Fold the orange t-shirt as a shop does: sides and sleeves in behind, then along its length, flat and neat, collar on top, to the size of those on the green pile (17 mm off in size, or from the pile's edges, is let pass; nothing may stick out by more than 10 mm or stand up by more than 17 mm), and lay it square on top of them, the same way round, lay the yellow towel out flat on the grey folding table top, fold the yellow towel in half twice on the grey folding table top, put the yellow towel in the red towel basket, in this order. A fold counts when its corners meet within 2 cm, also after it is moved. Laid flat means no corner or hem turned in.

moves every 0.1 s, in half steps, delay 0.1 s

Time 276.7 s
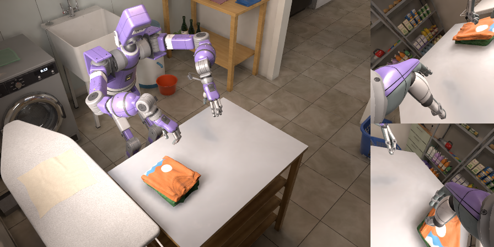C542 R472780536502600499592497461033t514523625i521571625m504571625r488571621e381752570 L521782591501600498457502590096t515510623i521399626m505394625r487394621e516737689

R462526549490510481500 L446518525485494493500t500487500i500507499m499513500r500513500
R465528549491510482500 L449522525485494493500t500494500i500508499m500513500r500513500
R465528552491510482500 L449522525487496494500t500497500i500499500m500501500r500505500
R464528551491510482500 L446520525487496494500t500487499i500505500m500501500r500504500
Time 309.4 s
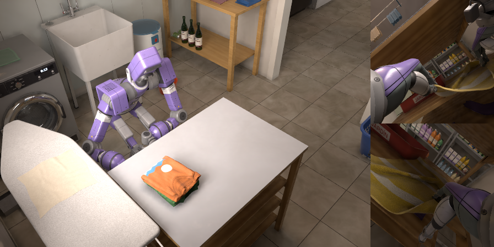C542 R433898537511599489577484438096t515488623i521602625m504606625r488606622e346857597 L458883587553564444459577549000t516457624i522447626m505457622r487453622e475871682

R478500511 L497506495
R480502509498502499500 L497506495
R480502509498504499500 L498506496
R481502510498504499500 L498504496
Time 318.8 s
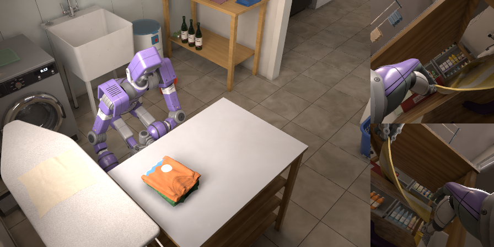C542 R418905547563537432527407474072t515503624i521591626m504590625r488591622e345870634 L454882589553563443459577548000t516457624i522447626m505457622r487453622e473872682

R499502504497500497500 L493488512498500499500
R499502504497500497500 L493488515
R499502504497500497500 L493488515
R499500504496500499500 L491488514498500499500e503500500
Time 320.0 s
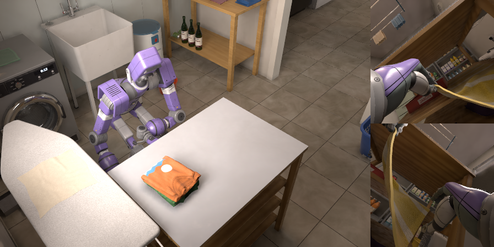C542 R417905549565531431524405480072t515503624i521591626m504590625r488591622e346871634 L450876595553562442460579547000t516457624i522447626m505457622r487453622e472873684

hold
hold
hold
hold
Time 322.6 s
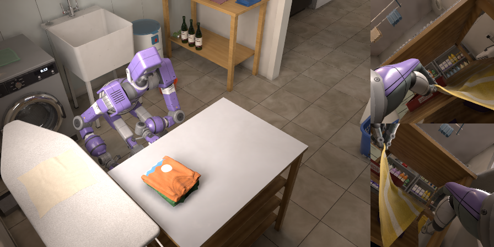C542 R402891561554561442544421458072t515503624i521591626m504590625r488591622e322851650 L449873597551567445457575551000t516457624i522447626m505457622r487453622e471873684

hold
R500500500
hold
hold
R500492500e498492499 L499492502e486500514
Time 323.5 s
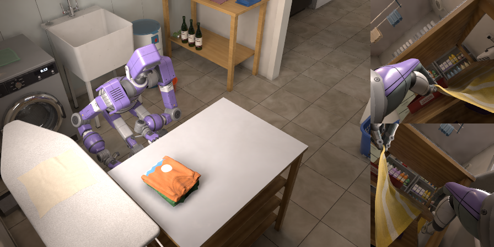C542 R401885562554562443545421457072t515503624i521591626m504590625r488591622e320847651 L448867597551567446457574551000t516457624i522447626m505457622r487453622e465872689

R500450500e497462503 L500450500e456464531
R500450500e497462503 L500450500497500500500e464462525
R500456500e497464500 L500456500e471460520
R500462500e500466500 L500462500e476460517
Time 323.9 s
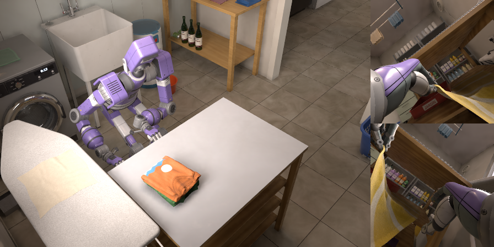C542 R401874562554561442544421458072t515503624i521591626m504590625r488591622e320839652 L448856597551566445457575551000t516457624i522447626m505457622r487453622e456864696

R500464500e500466500 L500464500e477460515
R500460500e499464502 L500460500e477460515
R500462500e500464500 L500460500e479460514
R500462500e500466500 L500462500e478460511
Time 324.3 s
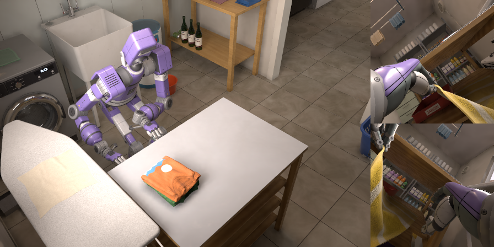C542 R401865562554561442544421458072t515503624i521591626m504590625r488591622e319831652 L448847597551566445457575551000t516457624i522447626m505457622r487453622e451855700

R501460498e499466502 L500460500e478460511
R500458500e497464500 L500458500e477460509
R500462500e497464500 L502462501e478460511
R500462500e499464502 L500462500e477460509
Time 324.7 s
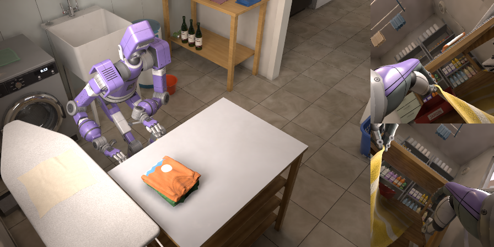C542 R401857562554561442544421458072t515503624i521591626m504590625r488591622e319823652 L449839597551566445457575551000t516457624i522447626m505457622r487453622e446846702

R500458500e499464502 L500458500e475460508
R500460500e499464502 L499460502e475462508
R500464500e499466502 L500462500e477462509
R500462500e499464502 L500460500e472460508
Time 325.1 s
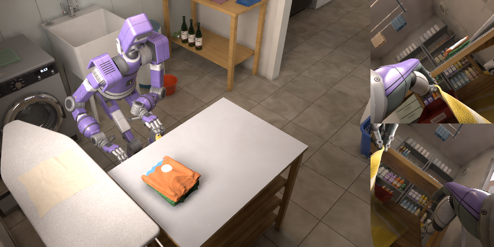C542 R401848562554561442544421458072t515503624i521591626m504590625r488591622e319815652 L449830597551566445457575551000t516457624i522447626m505457622r487453622e441838704

R500462500502500501500e499464502 L500464500e468460510
R499468502e500466500 L499470502502500501500e470460512
R499482502e500476500 L499482502e471470510
Re500488500 L500492500e472484508
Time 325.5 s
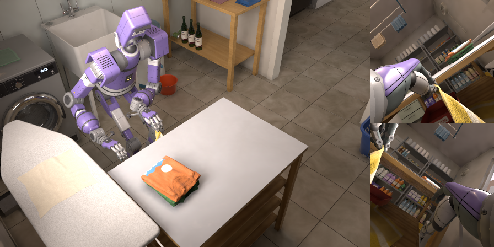C542 R401841562554562443545421457072t515503624i521591626m504590625r488591622e319808652 L448823597550567445457574551000t516457624i522447626m505457622r487453622e435829707

hold
hold
hold
hold
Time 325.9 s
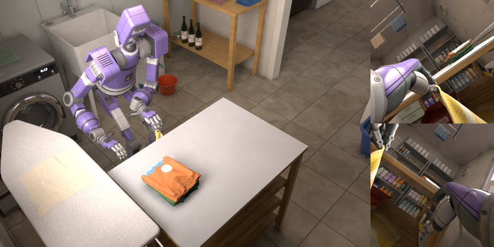C542 R401841562554562443545421457072t515503624i521591626m504590625r488591622e319806652 L448823597550567445457574551000t516457624i522447626m505457622r487453622e431827708

R500498500
hold
hold
hold
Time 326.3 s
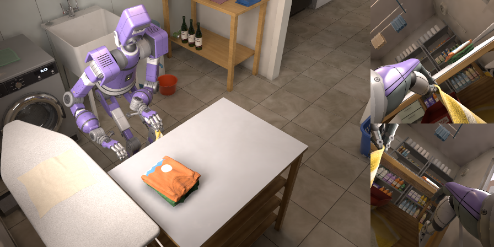C542 R401840562554562443545421457072t515503624i521591626m504590625r488591622e319806652 L448823597550567445457574551000t516457624i522447626m505457622r487453622e431827708

hold
hold
hold
hold
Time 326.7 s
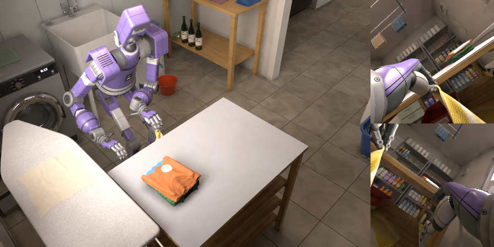C542 R401840562554562443545421457072t515503624i521591626m504590625r488591622e319806652 L448823597550567445457574551000t516457624i522447626m505457622r487453622e431827708

hold
hold
hold
hold
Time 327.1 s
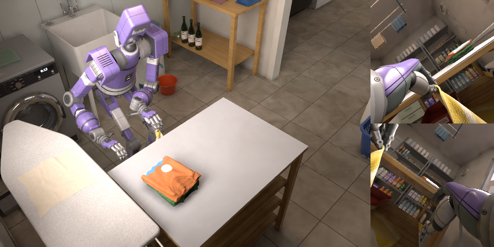C542 R401840562554562443545421457072t515503624i521591626m504590625r488591622e319806652 L448823597550567445457574551000t516457624i522447626m505457622r487453622e431827708

hold
hold
hold
hold
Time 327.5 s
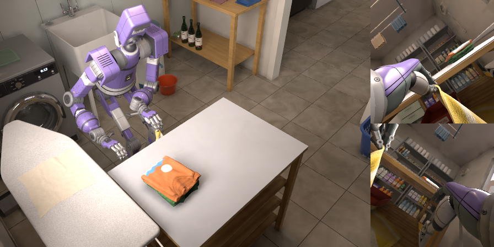C542 R401840562554562443545421457072t515503624i521591626m504590625r488591622e319806652 L448823597550567445457574551000t516457624i522447626m505457622r487453622e431827708

hold
hold
hold
hold
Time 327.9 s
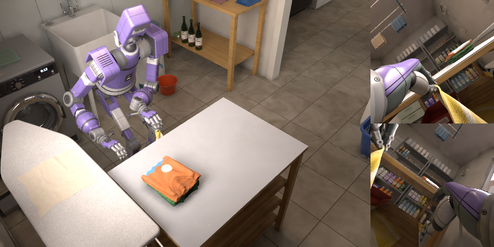C542 R401840562554562443545421457072t515503624i521591626m504590625r488591622e319806652 L448822597550567445457574551000t516457624i522447626m505457622r487453622e431827708

hold
hold
hold
hold
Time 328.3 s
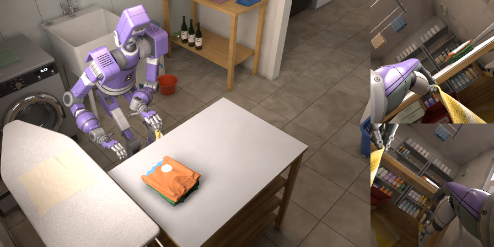C542 R401840562554562443545421457072t515503624i521591626m504590625r488591622e319806652 L448822597550567445457574551000t516457624i522447626m505457622r487453622e431827708

hold
hold
hold
hold
hold
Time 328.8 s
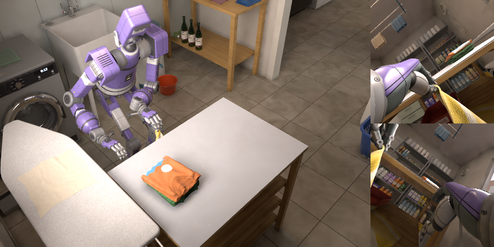C542 R401840562554562443545421457072t515503624i521591626m504590625r488591622e319806652 L448822597550567445457574551000t516457624i522447626m505457622r487453622e431827708

hold
hold
R503484503500498500500 L502478501500502500500e514502496
R506470502501496498500 L504456501500504500500e530502486
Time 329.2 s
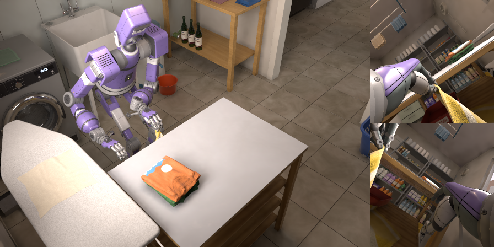C542 R401840562554562443545421457072t515503624i521591626m504590625r488591622e319806652 L448822597550567445457574551000t516457624i522447626m505457622r487453622e431827708

R507464504501494498500 L504448501499504502500e538502482
R507464504501494498500 L504448501499506502500e539500478
R507466504501494498500 L504448501499506502500e540498476
R507464504501494498500 L504446501499506502500e541496472
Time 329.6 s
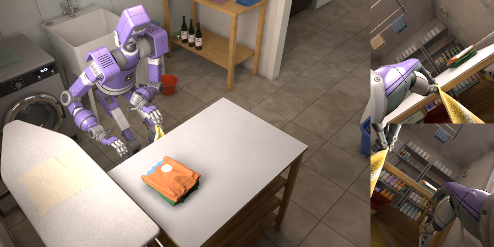C542 R403833563556562445546421458072t515503624i521591626m504590625r488591622e315803650 L449812597548567443458574552000t516457624i522447626m505457622r487453622e439827704

R509464502500494500500 L504448501e541494469
R509466502501494498500 L506448499500504500500e541492466
R512468502501494498500 L515450494500508500500e534492468
R513472500502494501500 L520452488502510501500e526492472
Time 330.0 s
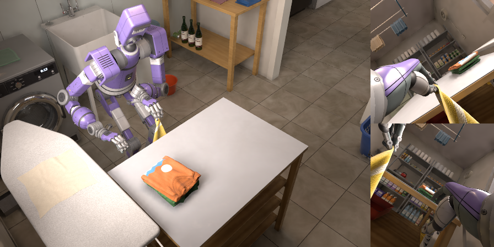C542 R405825564560562448547421460072t515503624i521591626m504590625r488591622e312800647 L450801597546567441460574553000t516457624i522447626m505457622r487453622e448826697

R514474499500494503500 L523450488502510501500e527488467
R517474498502494501500 L523450488502510501500e540484463
R517474498502494501500 L524450486502510501500e554478459
R517474498500494503500 L524450486502510501500e547476461
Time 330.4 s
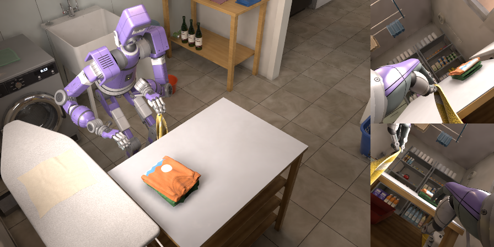C542 R408820564561563452549422461072t515503624i521591626m504590625r488591622e311797643 L455790595540568439463573557000t516457624i522447626m505457622r487453622e455823690

R514474499500494503500 L524450486502510501500
R514474499502492501500 L521452486502510501500
R516474500502492501500 L521452486500512500500e543470466
R517474498502494501500 L523450488500512500500e563460467
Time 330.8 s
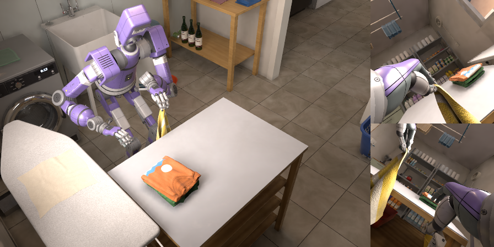C542 R411814564562564456553423463072t515503624i521591626m504590625r488591622e309794637 L460779591535569437467572561000t516457624i522447626m505457622r487453622e463818682

R517472498502494501500 L526450487502510501500e567454469
R516472500502494501500 L524450486502510501500e565448471
R514476499502494504500 L521452486502510501500e561448475
R517474498500494503500 L523450488502512501500e561444480
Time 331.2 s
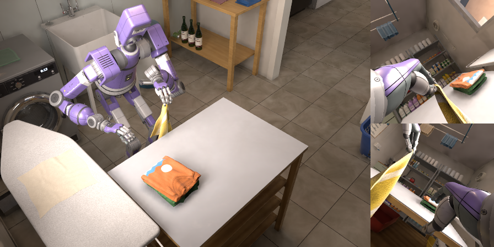C542 R415808563563566459555425465072t515503624i521591626m504590625r488591622e308791631 L465769588529570435472572564000t516457624i522447626m505457622r487453622e476808675

R517476498502494501500 L525450492500512500500e562444491
R514482499502494501500 L525450497497512500500e560446500
R516482500502494501500 L523450501497514500500e557444506
R516482500500494500500 L523448501497514500500e555442509
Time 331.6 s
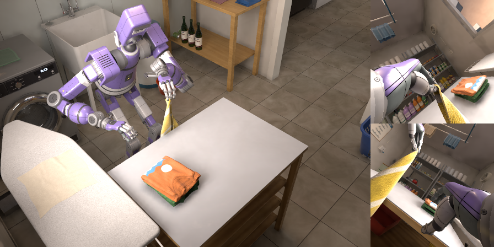C542 R418803563564567463558426466072t515503624i521591626m504590625r488591622e308788624 L470758586524570433477571566000t516457624i522447626m505457622r487453622e490797672

R516482500499494502500 L523448501498514499500e542450509
R516484500500494503500 L524448499498514499500e530460504
R517482498502494501500 L524448499497514500500e523466503
R517482498502494501500 L526448500499512502500
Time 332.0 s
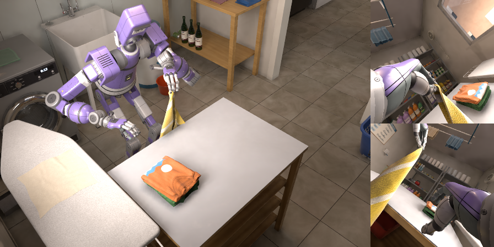C542 R422800563565568466561427469072t515503624i521591626m504590625r488591622e309784618 L474747586517569430485572567000t516457624i522447626m505457622r487453622e499786674

R514482499502494501500 L524448502497512500500
R514484499502494501500 L523450501497514500500
R517482498499494502500 L524450499498514499500
R517482498499496502500 L524450499498514499500
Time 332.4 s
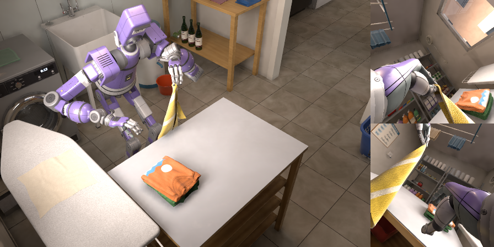C542 R425796563566569470563428471072t515503624i521591626m504590625r488591622e310780612 L479735586509568427491573568000t516456624i522447626m505457622r487453622e504779674

R516482500502496501500 L524448499497514500500
R516484500502494501500 L523448501497512500500
R515482497502494501500 L523448501498512499500
R515484497502494501500 L524448499498512499500
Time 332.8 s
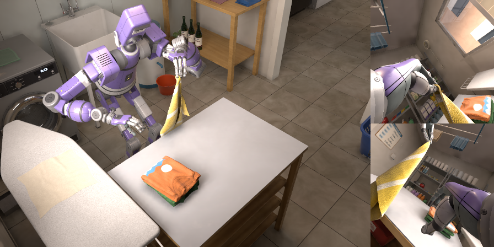C542 R429792563566570473565429473072t515503624i521591626m504590625r488591622e311776607 L484724586502567426498574567000t516456624i522447626m505457622r487453622e507771674

R514486499499494502500 L524448502496514502500
R513490500499496502500 L525448507494514501500
R514492501502496501500 L524444509494514501500
R514492499502496501500 L522444508496514502500
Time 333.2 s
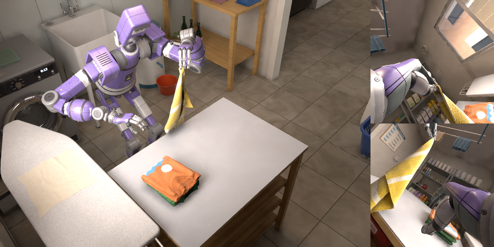C542 R432789563566571475567429476072t515503624i521591626m504590625r488591622e313771602 L488714586495566425504575566000t516456624i522447626m505457622r487453622e509763674

R514490499500496503500 L523444506494514501500
R514492499500496503500 L525446507494512501500
R514492499502496501500 L525446507494512501500
R514492499502496501500 L525446507496514502500
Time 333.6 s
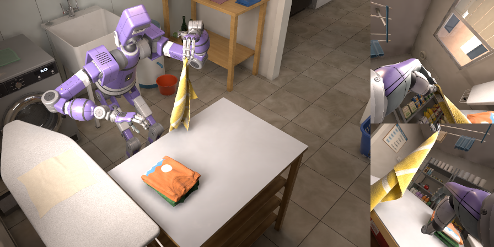C542 R435787563565572478569431478072t515503624i521591626m504590625r488591622e315767598 L494700588486563423511578562000t516456624i522447626m505457622r487453622e509755673

R514492499 L524444509496514502500
R513490500499496502500 L522444508494514501500
R513490500499496502500 L523446506494512501500
R514492499502496501500 L525446507494512501500
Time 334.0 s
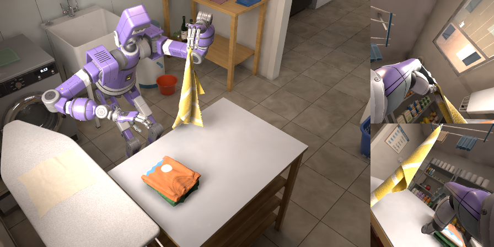C542 R438785563565573480570432479072t515503624i521591626m504590625r488591622e318764594 L499688590477560423517580558000t516456624i522448626m505457622r487453622e508745672

R516492500502496501500 L525444507494514501500
R513492500500496503500 L522450505496512502500
L513468503497506500500
R501498498
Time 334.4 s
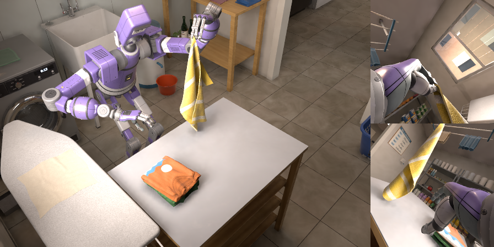C542 R441784562565574482572433481072t515503624i521591626m504590625r488591622e320759591 L504676591469557424521582553000t516456624i522448626m505457622r487453622e505732671

L500500500500500500500
hold
hold
hold
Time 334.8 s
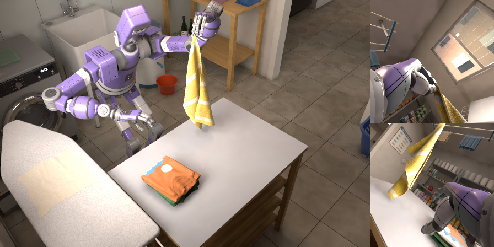C542 R441783562565574483572433481072t515503624i521591626m504590625r488591622e320758590 L504675591468557424522582552000t516456624i522448626m505457622r487453622e505730671

hold
hold
hold
hold
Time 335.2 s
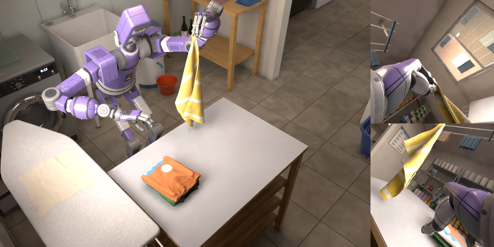C542 R441784562565574483572433481072t515503624i521591626m504590625r488591622e320758590 L504675591468557424522582552000t516456624i522448626m505457622r487453622e505730671

hold
hold
hold
hold
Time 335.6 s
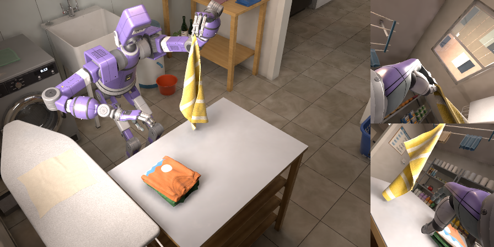C542 R441784562565574483572433481072t515503624i521591626m504590625r488591622e320758590 L504675591468557424522582553000t516456624i522448626m505457622r487453622e505730671

hold
hold
hold
hold
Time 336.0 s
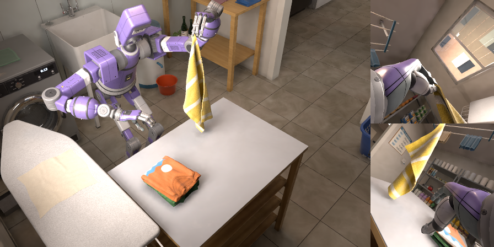C542 R441784562565574483572433481072t515503624i521591626m504590625r488591622e320758590 L504675591469557424522582553000t516456624i522448626m505457622r487453622e505730671

hold
hold
hold
hold
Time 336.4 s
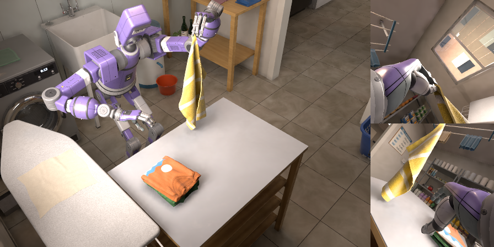C542 R441784562565574483572433481072t515503624i521591626m504590625r488591622e320758590 L504675591468557424522582553000t516456624i522448626m505457622r487453622e505730671

hold
hold
hold
hold
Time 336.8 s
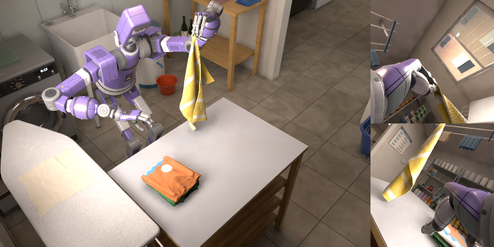C542 R441784562565574483572433481072t515503624i521591626m504590625r488591622e320758590 L504675591468557424522582553000t516456624i522448626m505457622r487453622e505730671

hold
hold
hold
hold
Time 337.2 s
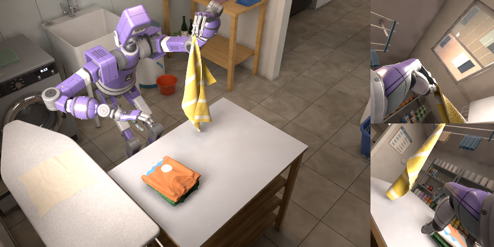C542 R441784562565574483572433481072t515503624i521591626m504590625r488591622e320758590 L504675591468557424522582553000t516456624i522448626m505457622r487453622e505730671

hold
hold
hold
hold
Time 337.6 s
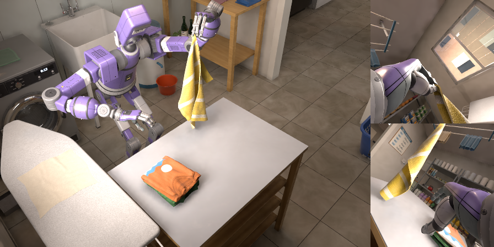C542 R441784562565574483572433481072t515503624i521591626m504590625r488591622e320758590 L504675591468557424522582553000t516456624i522448626m505457622r487453622e505730671

hold
hold
hold
hold
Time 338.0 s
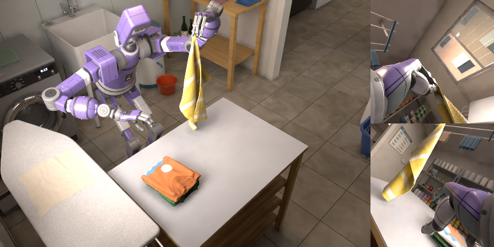C542 R441784562565574483572433481072t515503624i521591626m504590625r488591622e320758590 L504675591468557424522582553000t516456624i522448626m505457622r487453622e505730671

hold
hold
hold
hold
